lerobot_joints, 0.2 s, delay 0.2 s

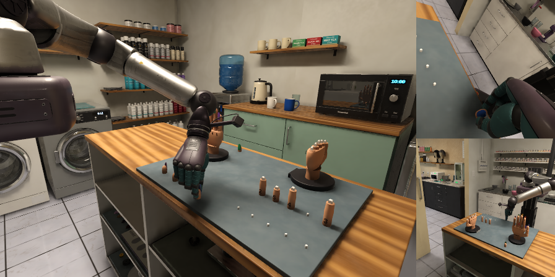R joints -50 94 -62 100 60 69 108, 391 -61 42, 0 0 -100, -81 -58 0, 3, tips 15 34 125, 15 62 126, 6 43 74, -10 40 66, -21 39 60. Torso joints 876. Base. Camera 92 -463 333, 61 74 -29, 77 -64 0
{"j1.pos": -49.9, "j2.pos": 93.9, "j3.pos": -62.0, "j4.pos": 99.9, "j5.pos": 59.6, "j6.pos": 69.4, "j7.pos": 107.7, "grip.pos": 3, "thumb_x.pos": 15.3, "thumb_y.pos": 34.5, "thumb_z.pos": 125.0, "index_x.pos": 15.3, "index_y.pos": 61.9, "index_z.pos": 125.6, "middle_x.pos": 6.5, "middle_y.pos": 43.4, "middle_z.pos": 74.3, "ring_x.pos": -9.9, "ring_y.pos": 40.5, "ring_z.pos": 66.0, "little_x.pos": -21.2, "little_y.pos": 38.8, "little_z.pos": 59.6, "t1.pos": 876.2, "forward.pos": 0.0, "left.pos": 0.0, "turn_left.pos": 0.0}

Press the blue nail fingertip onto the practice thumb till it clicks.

{"j1.pos": -47.6, "j2.pos": 91.3, "j3.pos": -68.7, "j4.pos": 94.9, "j5.pos": 53.4, "j6.pos": 67.6, "j7.pos": 95.8, "grip.pos": 0, "thumb_x.pos": 17.2, "thumb_y.pos": 54.2, "thumb_z.pos": 117.6, "index_x.pos": 18.4, "index_y.pos": 43.3, "index_z.pos": 118.9, "middle_x.pos": 6.5, "middle_y.pos": 43.5, "middle_z.pos": 69.3, "ring_x.pos": -9.9, "ring_y.pos": 40.5, "ring_z.pos": 61.0, "little_x.pos": -20.3, "little_y.pos": 39.1, "little_z.pos": 55.8, "t1.pos": 880.0, "forward.pos": 0.0, "left.pos": 0.0, "turn_left.pos": 0.0}
